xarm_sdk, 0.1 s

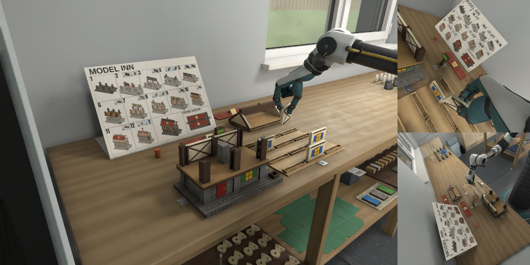R 514 -447 137, 1 -4 -100, 100 5 1, 4, tips 15 37 124, 24 56 125, 6 56 125, -10 41 58, -21 40 53. Base. Camera 266 332 400, 55 -73 -40, -80 -59 -2
arm.set_servo_cartesian([513.7, -447.2, 137.3, 179.6, 2.2, 93.1])
arm.set_gripper_position(35)
arm.move_thumb(15.0, 36.9, 124.4)
arm.move_index(23.5, 56.2, 125.5)
arm.move_middle(6.3, 55.5, 125.4)
arm.move_ring(-9.6, 40.9, 57.6)
arm.move_little(-21.3, 40.1, 52.7)
base.move(0.0, 0.0, 0.0)

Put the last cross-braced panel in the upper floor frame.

arm.set_servo_cartesian([526.9, -391.8, 150.5, 179.4, 2.6, 103.6])
arm.set_gripper_position(0)
arm.move_thumb(15.7, 46.5, 121.3)
arm.move_index(23.1, 52.7, 124.1)
arm.move_middle(6.0, 50.9, 123.2)
arm.move_ring(-10.6, 41.8, 56.8)
arm.move_little(-21.3, 40.9, 51.8)
base.move(0.1, 0.2, 0.0)
